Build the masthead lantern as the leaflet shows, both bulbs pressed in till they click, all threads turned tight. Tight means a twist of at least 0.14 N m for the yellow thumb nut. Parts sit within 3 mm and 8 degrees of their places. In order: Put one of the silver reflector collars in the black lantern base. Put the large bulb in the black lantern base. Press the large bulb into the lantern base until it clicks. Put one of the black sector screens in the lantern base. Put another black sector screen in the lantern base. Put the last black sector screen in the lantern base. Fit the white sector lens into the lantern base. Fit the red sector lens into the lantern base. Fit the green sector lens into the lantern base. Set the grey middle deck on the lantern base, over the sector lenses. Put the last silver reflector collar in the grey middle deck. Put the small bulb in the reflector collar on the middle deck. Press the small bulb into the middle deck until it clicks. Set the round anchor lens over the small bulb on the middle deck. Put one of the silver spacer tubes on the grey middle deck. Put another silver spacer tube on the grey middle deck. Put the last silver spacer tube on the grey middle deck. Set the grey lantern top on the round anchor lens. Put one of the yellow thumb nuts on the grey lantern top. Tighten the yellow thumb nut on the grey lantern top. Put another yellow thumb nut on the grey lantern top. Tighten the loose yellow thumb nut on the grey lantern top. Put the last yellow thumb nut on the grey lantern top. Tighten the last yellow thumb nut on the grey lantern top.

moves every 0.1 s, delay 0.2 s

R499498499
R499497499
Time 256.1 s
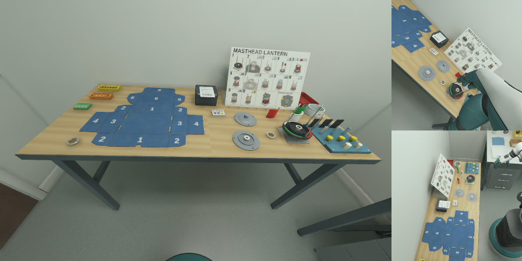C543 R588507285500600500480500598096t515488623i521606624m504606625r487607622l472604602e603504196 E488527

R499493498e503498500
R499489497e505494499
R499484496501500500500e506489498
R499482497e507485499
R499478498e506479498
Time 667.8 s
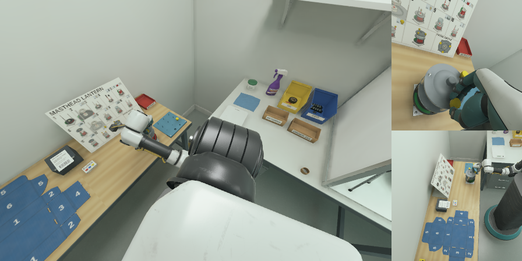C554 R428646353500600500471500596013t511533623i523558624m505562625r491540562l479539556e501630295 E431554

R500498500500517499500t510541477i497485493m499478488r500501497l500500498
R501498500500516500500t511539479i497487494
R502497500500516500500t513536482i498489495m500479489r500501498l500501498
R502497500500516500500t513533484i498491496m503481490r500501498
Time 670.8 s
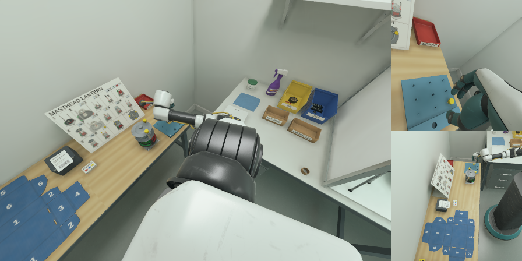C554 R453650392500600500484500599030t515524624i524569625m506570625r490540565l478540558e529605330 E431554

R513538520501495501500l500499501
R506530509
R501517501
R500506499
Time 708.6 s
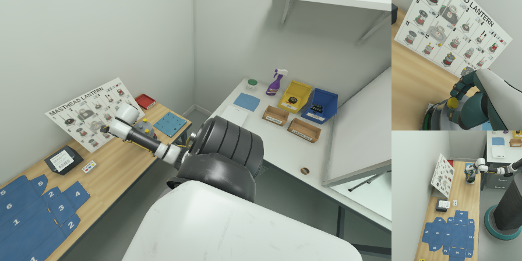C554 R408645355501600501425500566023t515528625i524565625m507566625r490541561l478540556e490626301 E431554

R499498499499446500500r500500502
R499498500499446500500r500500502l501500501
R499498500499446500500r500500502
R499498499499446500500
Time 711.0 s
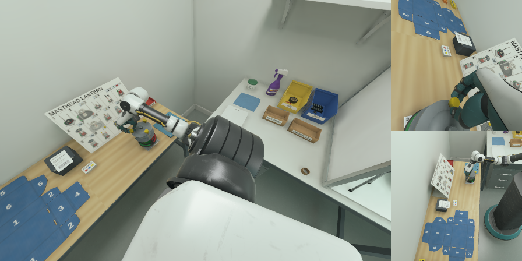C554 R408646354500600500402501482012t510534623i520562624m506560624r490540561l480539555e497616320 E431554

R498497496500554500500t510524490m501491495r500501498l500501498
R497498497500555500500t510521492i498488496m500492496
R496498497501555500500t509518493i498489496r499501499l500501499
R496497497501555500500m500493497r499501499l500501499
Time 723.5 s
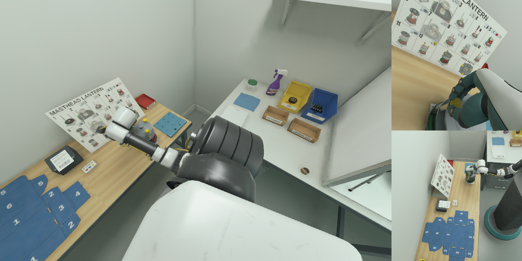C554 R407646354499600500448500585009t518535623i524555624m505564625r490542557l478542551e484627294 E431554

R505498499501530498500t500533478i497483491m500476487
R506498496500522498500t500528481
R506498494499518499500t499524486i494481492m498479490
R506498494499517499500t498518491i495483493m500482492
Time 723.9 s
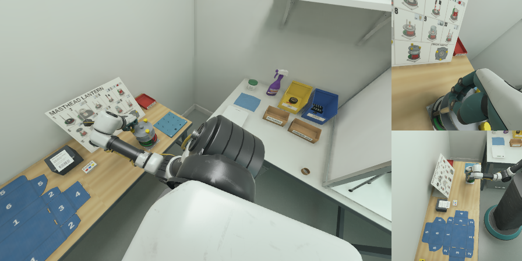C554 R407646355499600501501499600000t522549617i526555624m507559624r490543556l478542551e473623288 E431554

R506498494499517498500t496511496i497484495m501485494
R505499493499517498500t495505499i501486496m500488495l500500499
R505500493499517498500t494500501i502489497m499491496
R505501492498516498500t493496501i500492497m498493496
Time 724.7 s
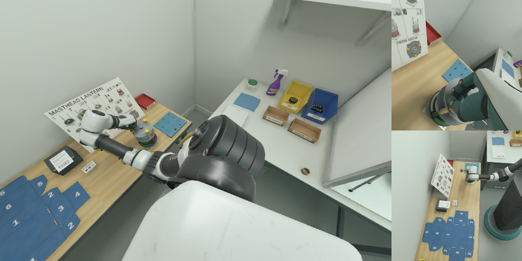C554 R407645355499600502545499589000t524548620i524557626m506560626r490543556l478542550e463617290 E431554

Rt490491503r500499503l501499503
Rt490491503i499497499r500499503
Rt489490503m500496498r500499503l500499503
Rr500499503
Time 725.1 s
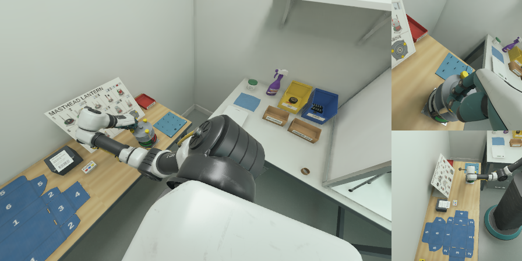C554 R408645355498600502560499580000t526546620i524557626m507560626r490542558l479541553e460615291 E431554

R501498498500500500500l500499502
Rm499497499r500500502l501500502
Rt490491503
hold
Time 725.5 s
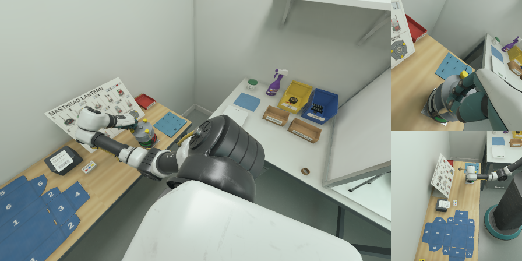C554 R408644355498600503561499579000t525545621i524556626m507560626r490541562l478540556e460614291 E431554

hold
hold
hold
R501498499500500500500
hold
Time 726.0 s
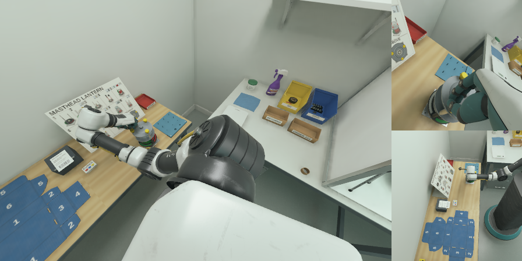C554 R407644356497600504561499579000t523542622i523555625m506559626r490541563l479540557e459614292 E431554

Ri500499500
hold
R501498499500500500500
hold
Ri500504500m500500499
hold
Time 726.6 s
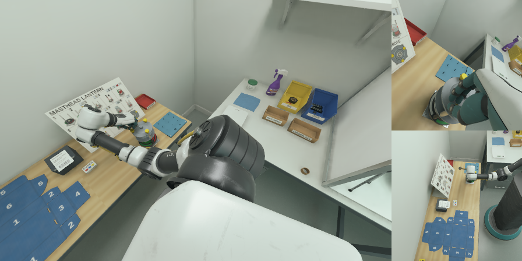C554 R407643357496600505561499579004t518537623i523554625m506558625r490541563l479540557e459614293 E431554

hold
R502504492498496498500m500501500r500499501
R503508488496490496500t497496501i500504500m500504501l500499501
R504508489496473495500t496492501i500507500m500507501r500500502l500500502
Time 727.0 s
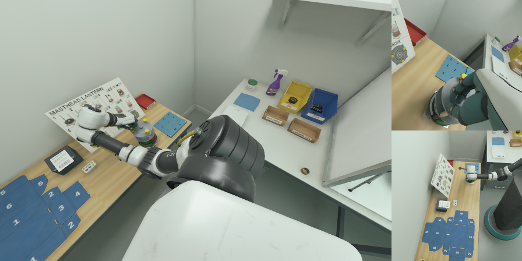C554 R407643357496600505561499579006t518537623i523558625m506558625r490541563l479540557e459614293 E431554

R505507492497457496500t494489501i500507500m500506500r500500502l500500502
R506506494499447498500t491485503
R506505495499445498500t487481504
R505505496500445498500t484478504
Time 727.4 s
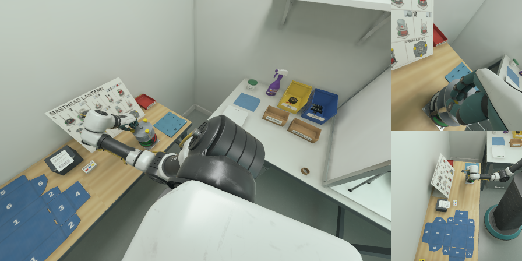C554 R408644355499600501524499597008t525542620i523565625m506565625r490540565l479540559e466619290 E431554

R504504498500444498500t483481502
R500499500500444500500t497498500
R499498500500444500500t504505500
R498498498500445500500t505507500
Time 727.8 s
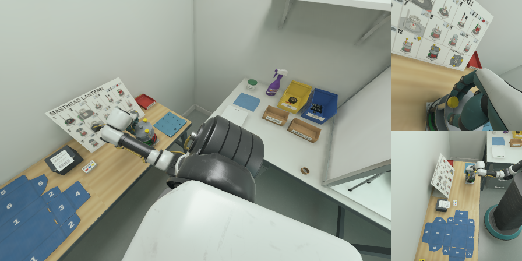C554 R408646355501600500452500588031t510520624i523566625m506566625r490540566l479540559e482626293 E431554

R498498496500448501500
R499498496500465501500
R500497498500484501500t501501500
hold
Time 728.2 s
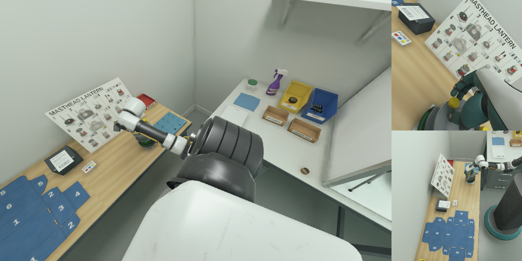C554 R408646354500600501406500535024t514527624i523566625m506566625r490540566l479540559e495624308 E431554

R499498498
hold
R500499499500502500500t500505500i500496500m500495500
R500498499500504500500
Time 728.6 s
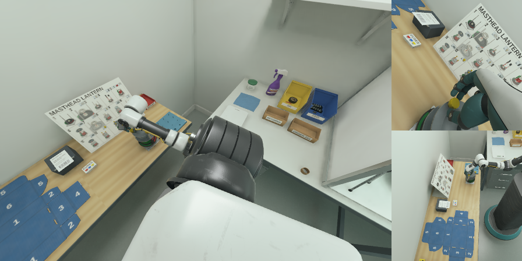C554 R407646354500600501404500528024t515527624i523566625m506566625r490540566l479540559e497623312 E431554

R500498498500514500500t500505500i500495500m500495500
R499499498500529500500t500505498i500498499m500499499
R498499497500540500500t503526490i499489496m500489495r500500498l500500498
R498499497500545500500t507543477i497481491m499480489r500500497
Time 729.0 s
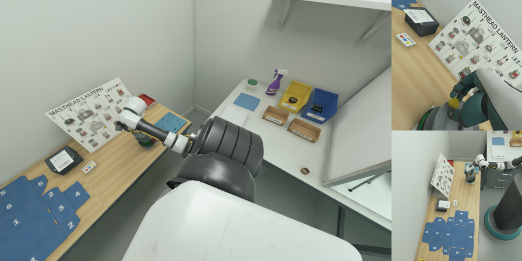C554 R407646354500600500409500541017t514530625i523561625m506562626r490540566l479540559e496623309 E431554

R498498499500546500500t511550468i496476489m498474485l501500497
R498498500500546500500r500500497
R499497500501546500500t516549468i496478489m497472484r500500497l501501498
R500497500501546499500t519546471i497482491m497473485r500500497l500500498
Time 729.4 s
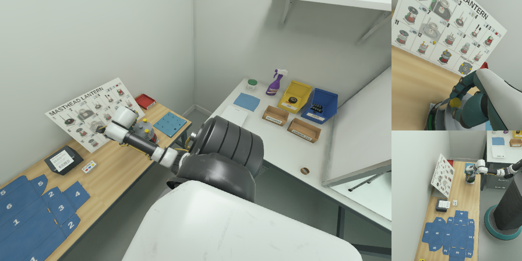C554 R407646354500600499448500585011t507534623i523557624m507562625r490540563l479540557e486627296 E431554

R501497500500546499500t522541477i498487494m498477488r500500497l500500498
R502497500500546500500t523535483i498491497m498480491l500500498
R501497499500540500500t523528488i497495498m500484493r500501497l500501498
R501497500500528500500t523522492i497496498m501487495l500501498
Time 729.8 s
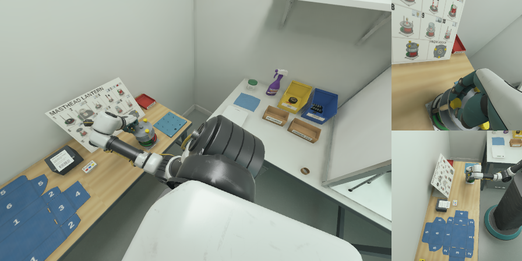C554 R407646354500600500508500600007t503536622i525554623m504562625r490540559l479540554e472623289 E431554

R501497499500520500500t520516495i497497498m499489495l500501498
R502497499500516500500t518512497i498498499m499490496r499501499
R502497499500516500500t516511497m499491496l500501499
R502497499500515500500t519518494i497494498m499486493r499502499
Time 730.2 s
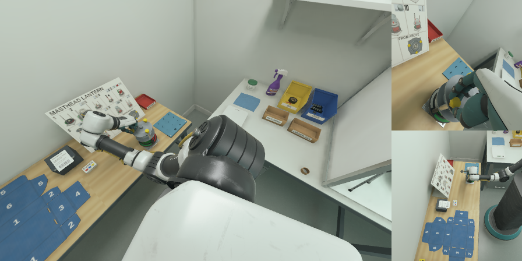C554 R407646355500600501544500590010t506535623i524557624m506563626r491541557l478541551e464618290 E431554

R501498498500496500500t520524491i497491497m499483492
Rt510523491i497492497
Rt498515494i498493497m501483491
Rt492510496i499492497m501489495
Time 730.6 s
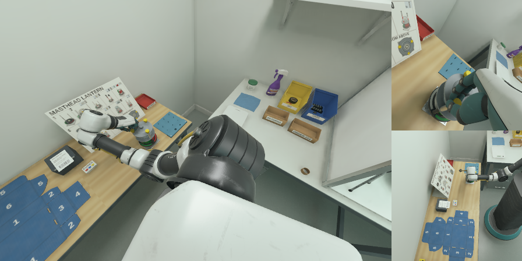C554 R408646355500600501550499587000t526545620i523555624m504561625r490543556l478542551e462616291 E431554

hold
R500498494499498500500t492509496i499493497m500490496
R501497494499495499500t492499500i499498499m500495498r500499502l501498502
R502497494499486499500t490486504i500505501m501503500r500498506l501498506
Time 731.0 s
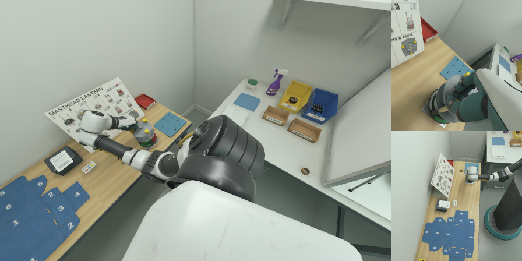C554 R408646355500600501548499588000t527547620i523557624m505559625r490543556l478542551e462617290 E431554

R503498494499467500500t489480505i501508501m501506500r500498509
R504498494499450500500t488478505m501506500l500499503
R505500495499442500500t485477505r500499504l500500502
R503498499500440500500t489488501m500501500r500500502l500500502
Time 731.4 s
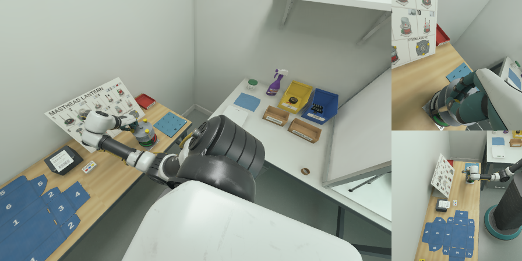C554 R408645354500600500521500598011t525538622i523563625m506564625r490541563l479540556e467620289 E431554

R500499501500440501500t498499500
R498499500500440501500t502504499m500499500
R497499498500440501500t503505500l501500501
R498498496500449501500t502503500
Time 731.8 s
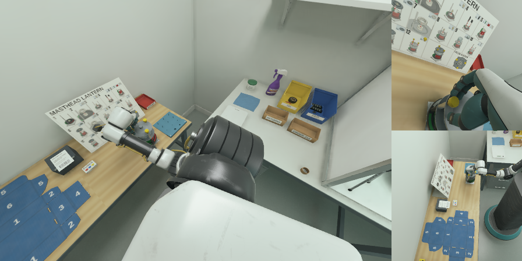C554 R408646355501600499445501583028t512523625i524566625m507567625r490540566l478540558e482626295 E431554

R499497496500470501500
Rl500499501
R499498497500497501500
hold
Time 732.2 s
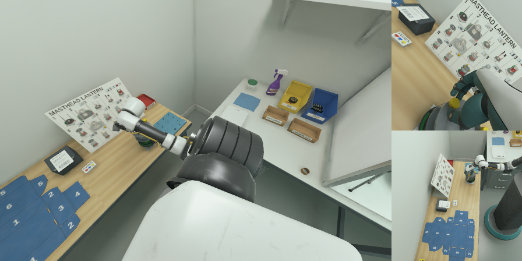C554 R407646354501600500409501541024t515527625i524566625m507566625r490540566l479540559e494624308 E431554

Rt500504500i500497500m500496500
R501499500500502501500t500506500i500496500m500495500
R502499501500506501500i500496500m500495500
R502499501500511500500t502516495i499494498m499493497r500500499l500500499
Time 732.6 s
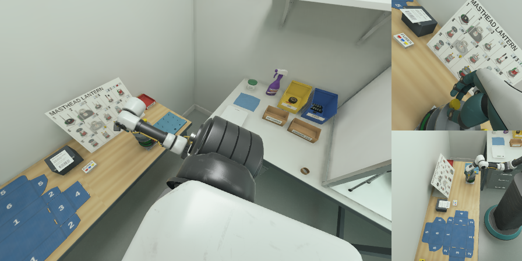C554 R407646354500600500408500540020t515529625i524564625m507564625r490540566l478539560e495624309 E431554

R501499500500516500500t504535484i497485494m499484491r500500497l501500497
R500499499500519500500t505542476i497481491m499480488
R500499499501521500500t505537480i497483493m499482490r500500497l501501497
R499498499501521500500t506537481i497483493m496480490r500500497l501501497
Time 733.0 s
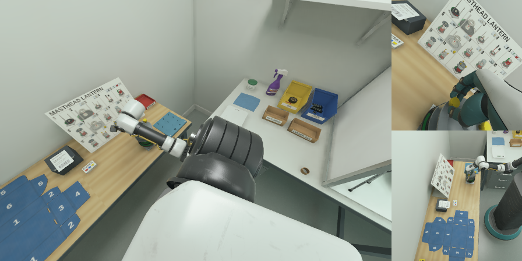C554 R408646354499600499416500555013t515533624i523560624m507562625r490540564l479539558e494625306 E431554

R499498499500521500500t506534484i497485495m494481492r500500497
R500498500500521499500t508531486i497487495m497482492r500500497l500500498
R501498501500520499500t509528488i498491496m499484493r500501497l500500498
R501498501500516500500t509523492i498494498m500488495l500500498
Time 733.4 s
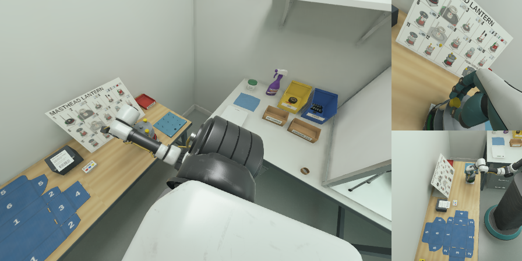C554 R408646354499600500435500576012t511533623i524558624m506562625r490540561l479540555e489627299 E431554

R501498501501512500500t510518494i498496499m500490496r500501497l500501498
R501498500501509500500t511516495i498498499m500491496
R501498499500500500500t511513497i498499500m499492497r500501498l500501499
Rt511513496l500501499
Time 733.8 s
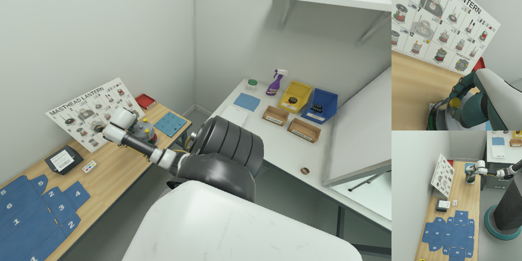C554 R408646354499600500451500587012t510533624i524558624m507563625r490541557l478540552e485627295 E431554

Rt509513496i499498499r500501499
Ri499496498m500490496r499501499
hold
Rt506514496i499494498
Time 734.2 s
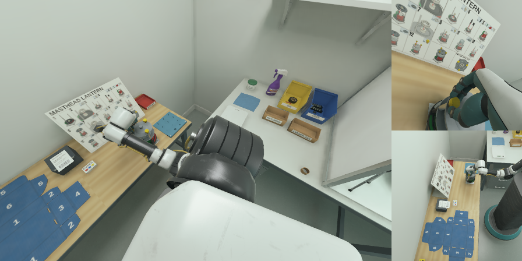C554 R408646354499600499450500586014t515533624i524561625m506562625r490542556l478542551e484627294 E431554

R500498499500505500500t507526489i498488495m499485493r500500501l501500501
R499498499501511499500t508539480i497481492m499479489
R499498499501515499500t508540479m499479489
R500498500501516499500t510540478i496482492m499478488r500501499
R500498500500516500500t511538480i495483493m501481490l500500499
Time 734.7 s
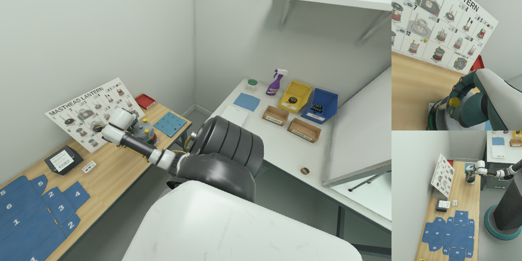C554 R408646354499600500455500590012t514533624i524559624m506561625r490542557l478542551e483627293 E431554

R499498500500516500500t510535483i495484494m502484492
R499498500500516500500t510531486i496487495m501486493
R500498500500516500500t512526489i497489496m502488494
R500498500500513500500t513521492i498492497m501490495
